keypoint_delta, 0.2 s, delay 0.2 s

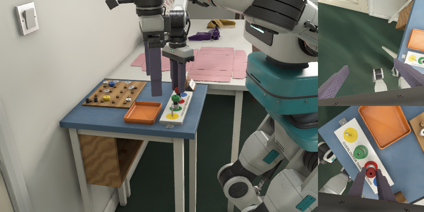R 52 488 1123, 0 100 0, -60 0 80, 28. L -27 303 754, 0 100 0, -12 0 99, 128. Base. Camera 561, -2 45 89, 100 4 0

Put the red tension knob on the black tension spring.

R500503500469500500531500501 L500500500 B500500500
